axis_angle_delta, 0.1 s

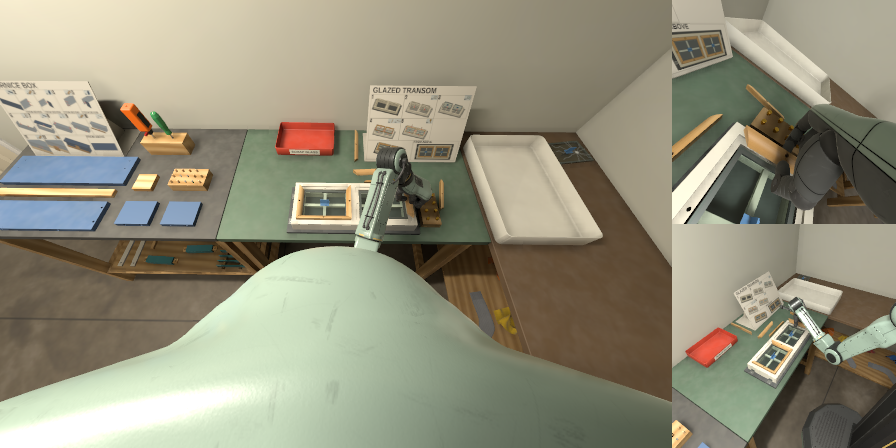R 569 -274 80, 1 3 -100, -4 -100 -3, 5, tips 22 37 129, 24 70 131, 8 54 76, -13 51 68. Base. Head 0 62. Camera 94 0 788, 47 0 -88, 0 -100 0

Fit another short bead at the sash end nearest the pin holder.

position: -0.1 -0.1 -0.9; rotation: 0.00 0.89 0.45 1.1; gripper: 0.0; thumb: 0.0 0.5 -0.2; index: 0.1 -0.4 -0.2; middle: 0.0 0.0 0.0; ring: 0.0 0.0 0.0
base: 0.0 0.0 0.0
